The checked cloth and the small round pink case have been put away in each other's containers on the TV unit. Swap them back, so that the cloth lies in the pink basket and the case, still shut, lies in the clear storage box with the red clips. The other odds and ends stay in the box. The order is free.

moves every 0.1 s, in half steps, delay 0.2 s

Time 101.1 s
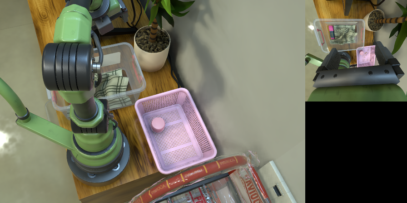C561 R483642379510593536586474544094

hold
R490510488503492505500
R475526469508478512497
R469538458511466516500
R472542461511460518500
R485536471512462514500
R495530483510464512500
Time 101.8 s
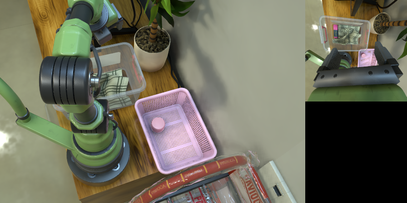C561 R479647373497591541580478556091

R504526489509468510500
R509524493507470507496
R515526494505470505500
R521526495505470505500
R528530493503470507500
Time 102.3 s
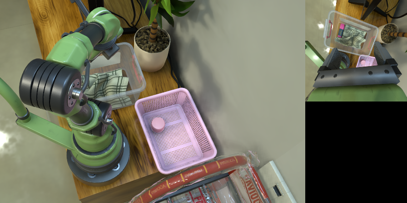C561 R479653371481588544567479572087

R534532490503470507500
R543538485501470506500
R550542480503468509496
R562550472503464509500
R571560461503462509500
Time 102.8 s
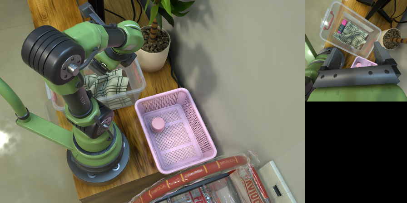C561 R486660368468586539551481584083

R580574447503458507500
R586584436501456506500
R589592430502454502500
R590600426500452500496
R586602434497450493500
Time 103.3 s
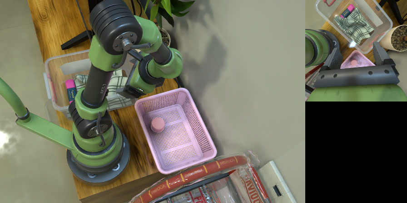C561 R502675358453583529527482595083

R580602447492448488500
R566594471488450486500
R552580493485452483500
R534558504486464485500
R519532507
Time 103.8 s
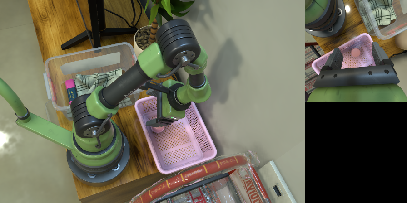C561 R517694348450586509493486599079

R510514504497490493500
hold
hold
hold
R500526498494498501496
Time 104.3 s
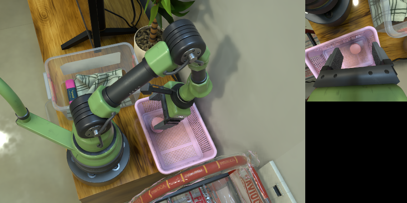C561 R520698349454589501483490598079

R501552496489496502500
R499572496487494502496
R499576496487494502500
R501564496490494500496
R501550496492496501500
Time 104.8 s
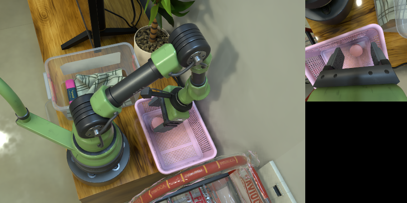C561 R519708348453588494480496598072

R500536498494496499496
R500526498
R500516500
hold
hold
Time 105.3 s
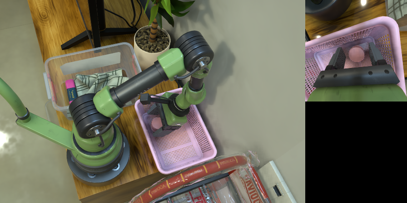C561 R520716348453587489478500598064

R500500500500500500496
hold
R500500500500500500496
hold
R500500500500500500496
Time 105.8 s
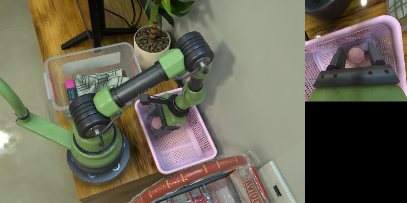C561 R519716348453587489478500598056

hold
R500500500500500500496
hold
R500500500500500500496
hold
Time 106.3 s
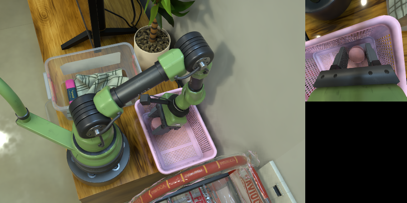C561 R520716348453588489478500598048

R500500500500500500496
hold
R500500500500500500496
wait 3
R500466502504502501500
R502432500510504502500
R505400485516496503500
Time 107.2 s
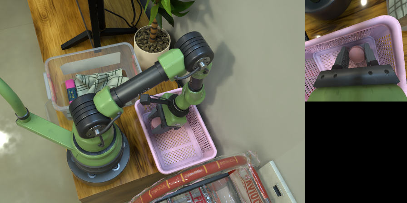C561 R519716348453587489478500598042

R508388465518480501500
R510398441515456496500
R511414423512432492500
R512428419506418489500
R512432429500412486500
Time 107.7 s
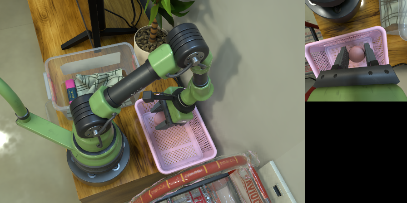C561 R521697342455589493465490593043

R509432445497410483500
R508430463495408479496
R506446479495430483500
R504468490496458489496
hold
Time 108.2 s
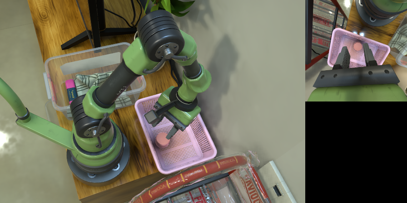C561 R523683330477593472417497556034

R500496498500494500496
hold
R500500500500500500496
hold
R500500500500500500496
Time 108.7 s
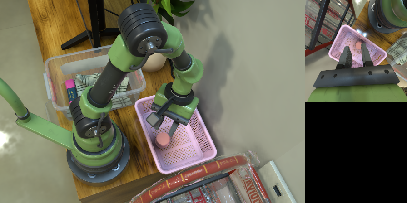C561 R523680329483593468411500545024

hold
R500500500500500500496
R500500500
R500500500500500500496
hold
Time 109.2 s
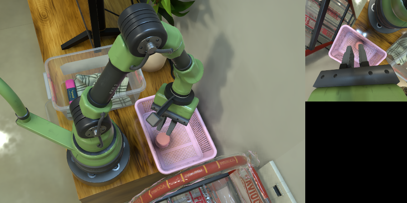C561 R523680329484593468411500546016

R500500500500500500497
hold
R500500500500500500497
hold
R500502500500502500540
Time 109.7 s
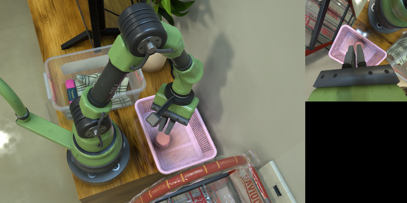C561 R523680329484593468411500546000

R499516504498520502540
R498534510495540505540
R500550514495558507540
R499556516495566507531
R499558516493568507500
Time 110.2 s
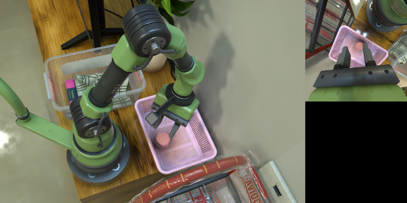C561 R523683330478593469418499557053

R499558516493568507504
R499556516493564505500
R501550516495560505500
R502536513497542504500
hold
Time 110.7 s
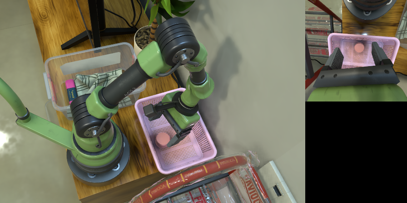C561 R523695333461590479452500588077

hold
hold
hold
R498526500498500502496
R498552500
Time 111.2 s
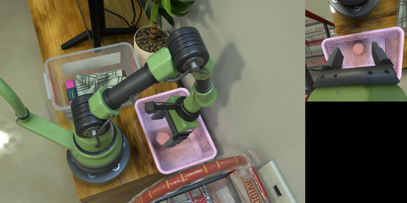C561 R523698335457589485466500594077

R498572502497500504496
R500574502
R500564502500500502496
R500550502500500502500
R498536500500500502497
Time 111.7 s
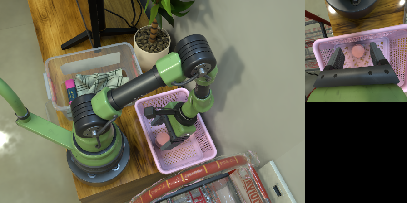C561 R523709335455588483466500594066

R500526500
R500516500
hold
hold
R500500500500500500496
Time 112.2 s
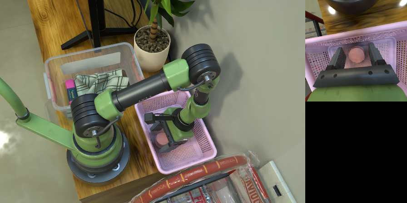C561 R523716335454587483466500594062

R500500500
R500500500500500500496
hold
R500500500500500500496
hold
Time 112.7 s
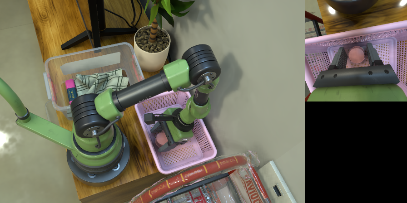C561 R523716335454587483466500594054

R500500500500500500496
hold
R500500500500500500496
hold
R500500500500500500496
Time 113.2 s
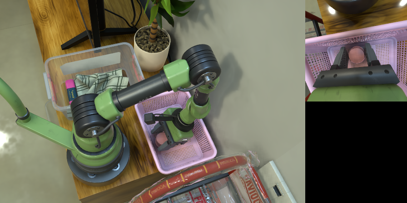C561 R523716335454587483466500594043

hold
R500500500500500500496
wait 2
R500470500
R500436498
R501400492500490498500
R501382482501478496500
R503382468501456492500
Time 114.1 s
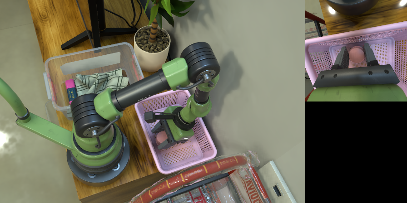C561 R523710335455588483465500594042

R503392456500436488500
R506404454498422486500
R504412462496416485500
R504416476495414483500
R504420489493414483500
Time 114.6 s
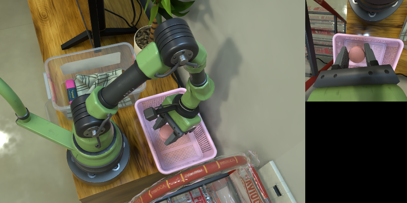C561 R524688328471591470434503575042

R502422500493414481500
R500426510493414481500
R497430520495414481500
R495434528495414481500
R492438537497414481500
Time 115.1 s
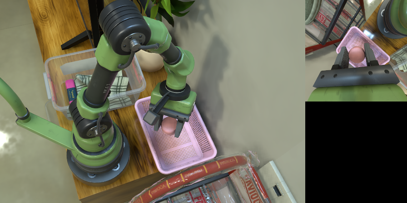C561 R524672327505591459404517524042

R488444545499412484500
R483450552498414486500
R478458557498414487500
R472470568496414489500
R467484577493414493500
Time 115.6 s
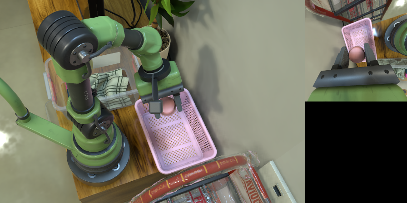C561 R522660335539587471411528465042

R458502590487414496500
R451518599482414499500
R443540606478416500500
R441560608475416502500
R438578603473416502500
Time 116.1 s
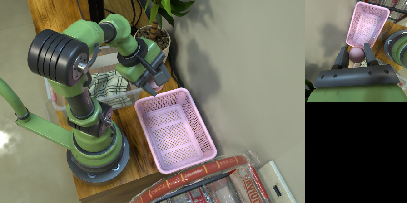C561 R515659353554584493449526418042

R437590595473416502500
R437596583473420504500
R442594569477426504500
R450584554481438505500
R459570540485450506500
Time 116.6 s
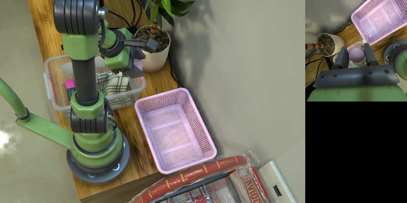C561 R503674372554584509503508400042

R474546524489468504500
R486524512
hold
hold
hold
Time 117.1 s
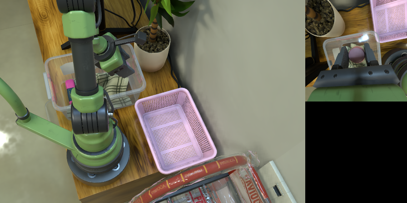C561 R496685379548586515531500405042

R502524502500498500500
R502550502
R504572503500498502500
R502584502499498504500
R502592502499496504500
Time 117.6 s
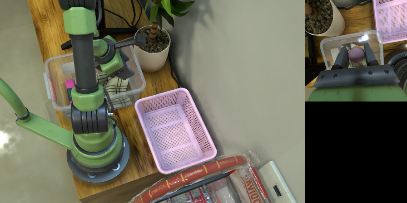C561 R497691380548586516532500405042

R502594502
R502586502
R502574502499498504500
R502554502
R502538502500498502500
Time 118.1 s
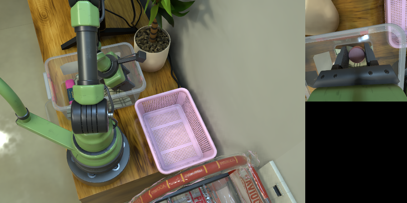C561 R497709380546587516533500406042

R500524502
R500516500500500500514
R500508500
hold
hold
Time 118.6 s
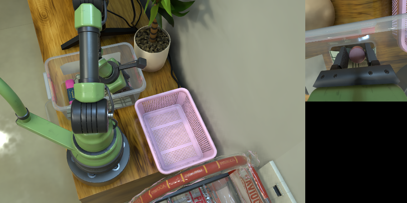C561 R498715380546588516534500406056

hold
hold
hold
hold
hold
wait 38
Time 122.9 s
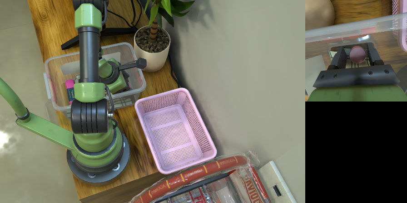C561 R498715380546588516534500406056

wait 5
R496476499
R494448499
R488422498500498498500
R478412496503500496506
R458424499504500489500
R437440501507500481513
R424456503508500475500
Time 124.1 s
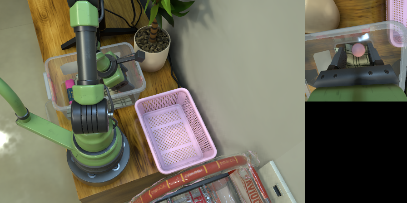C561 R495703380547587517534500406062

R421466501510500475512
R427476500508500477500
R438482497507500483500
R460488497504500489500
hold
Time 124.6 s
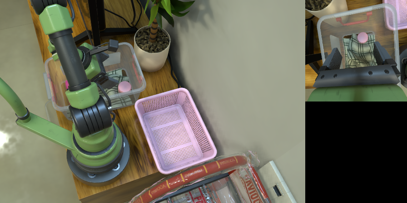C561 R481694381560577522534500406086

R492498499
hold
hold
hold
R504530503500500498500
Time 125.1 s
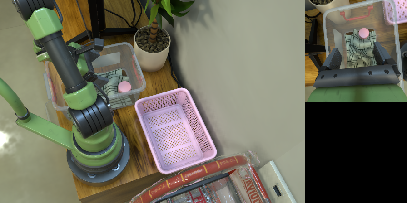C561 R477693381563574523534500406086

R505560505501498496500
R509578508501496496500
R507578507503496496500
R507566507502496498500
R503550505502496498500
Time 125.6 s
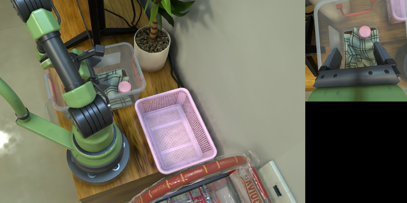C561 R478704382564573524536500407086

R504530503
hold
R500506500500500500500
R500502500500500500460
R500500500500500500460
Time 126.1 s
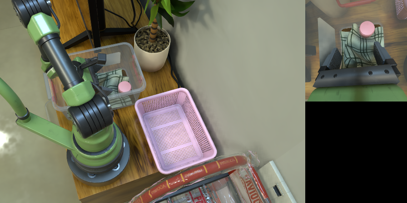C561 R479710382564572526537500407086

R500500500500500500460
R500500500500500500490
R500500500500500500490
R500500500500500500490
R500500500500500500490
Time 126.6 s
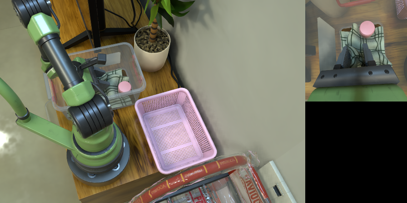C561 R479710382564572526537500407040

R500500500500500500490
R500500500500500500490
R500500500500500500491
R500500500500500500492
R500500500500500500495
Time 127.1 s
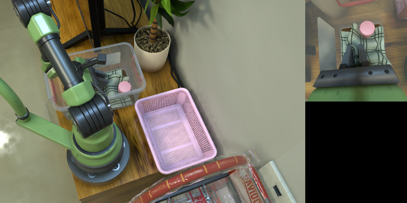C561 R479710382564572526537500407011

R500500500500500500495
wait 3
R500476500
R500450502
R500420502
R500396502
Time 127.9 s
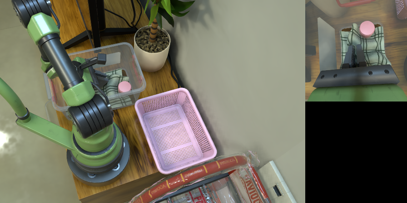C561 R479709382564572526537500407008

R498376500504498503500
R498364500507498505500
R496360499513496508500
R494362501516494511500
R494376499516494511500
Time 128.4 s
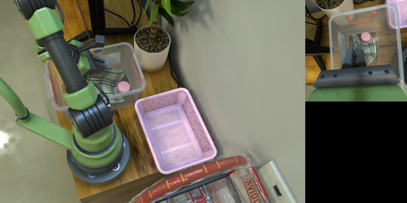C561 R478686383562573529538504408008

R496396499514494511500
R498430500509496508500
hold
hold
hold
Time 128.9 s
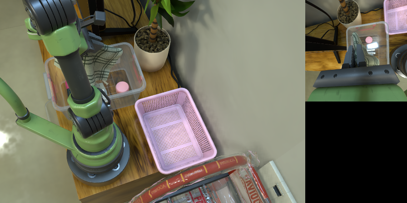C561 R477664383556574537541515410008

hold
R498500500502498500500
hold
R500500500
hold
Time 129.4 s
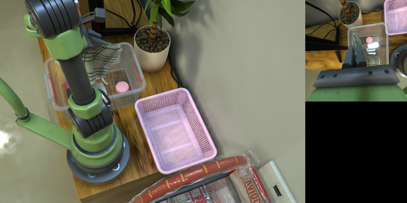C561 R477663383556574538541515410008

hold
hold
hold
hold
hold
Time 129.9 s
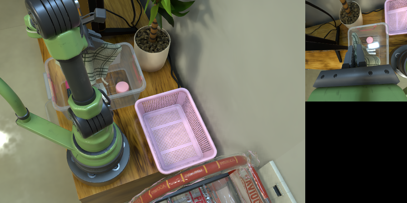C561 R477663383556574538541516410008

hold
hold
hold
hold
hold
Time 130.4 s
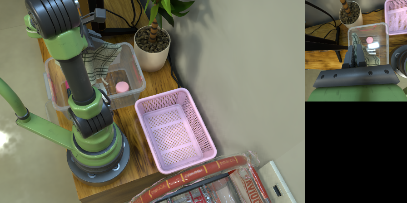C561 R477663383556574538541516410008

hold
hold
hold
hold
R524492480506518503500
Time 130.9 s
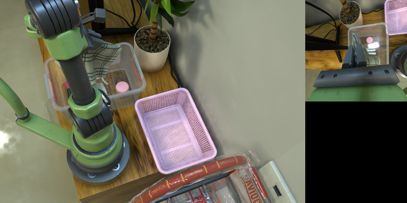C561 R477663383556574538541516410008

R550486458509538508500
R578476436512558510500
R596472425514570513500
R606468417516576515500
R610468413516580515500
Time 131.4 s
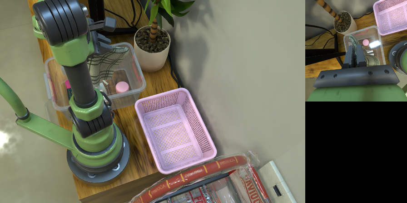C561 R488660374560575528516523404008

R610470411515580517500
R609474409515580517500
R601484408515578517500
R593494406513576516500
R585512407509576518500
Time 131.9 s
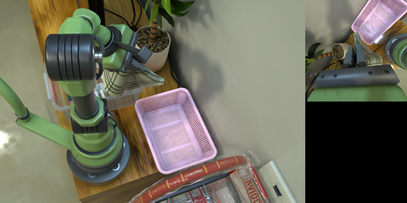C561 R509655357559581503461531413008

R576530410504576523500
R569548416501578529500
R561560427498578534500
R552572442497578542500
R548580457496576546500
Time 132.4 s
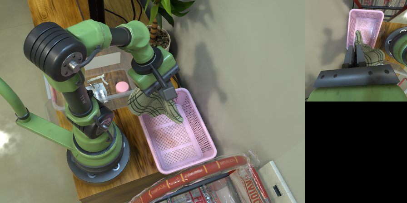C561 R525661339539590479418523447008

R541588474498574548500
R535596488498570548500
R525612496498556538500
R516626499498538526500
R509634497
